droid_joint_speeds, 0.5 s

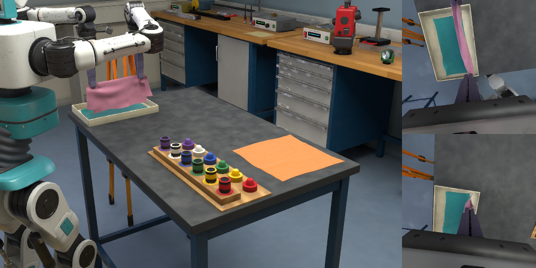R joints 92 27 -80 75 -91 102 -102, 547 -161 129, 0 0 -100, -51 -86 0, 3. L joints 98 3 -85 93 -81 95 59, 374 -60 128, -1 0 -100, -51 -86 1, 3. Torso joints 357. Base. Camera -955 -1218 628, 82 43 -39, 46 -89 -2

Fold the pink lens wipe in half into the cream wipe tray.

[-0.02, 0.06, 0.00, 0.07, 0.00, -0.01, 0.01, 0.96, -0.01, -0.04, -0.01, -0.01, -0.01, -0.02, 0.03, 0.97, 0.000, 0.000, 0.000, 0.000]
